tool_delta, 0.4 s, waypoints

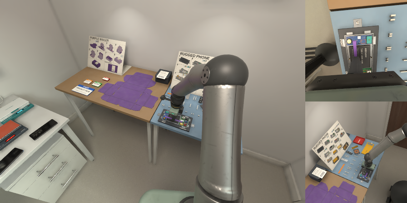R 136 660 516, 0 100 0, 39 0 92, 0. Base. Camera 692, 0 70 71, 100 0 0

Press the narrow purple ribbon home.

R500500502501500500501 B500500500
